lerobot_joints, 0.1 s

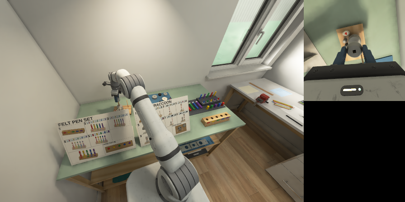R joints -15 54 61 7 62 -61, 741 212 155, 4 13 -99, 95 -30 0, 44. Torso joints 538. Base. Camera 3 124 755, 70 -23 -68, -31 -95 0
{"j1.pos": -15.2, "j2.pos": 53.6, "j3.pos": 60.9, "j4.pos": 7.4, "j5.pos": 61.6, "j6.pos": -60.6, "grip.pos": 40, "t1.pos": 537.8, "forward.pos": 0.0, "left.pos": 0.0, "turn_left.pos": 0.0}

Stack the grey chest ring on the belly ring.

{"j1.pos": -15.2, "j2.pos": 55.6, "j3.pos": 61.9, "j4.pos": 7.7, "j5.pos": 58.5, "j6.pos": -61.1, "grip.pos": 32, "t1.pos": 537.7, "forward.pos": 0.0, "left.pos": 0.0, "turn_left.pos": 0.0}
